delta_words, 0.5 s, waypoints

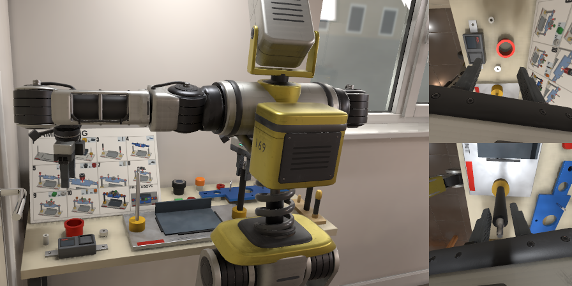R 138 492 1235, 1 100 0, -58 1 81, 33. L -381 477 1061, 0 100 0, -11 0 99, 62. Base. Camera 668, 2 30 95, 100 -8 0

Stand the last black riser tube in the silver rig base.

R right 4 up 64 away 1 tipaway 0 L right 0 tipaway 0 B500500500
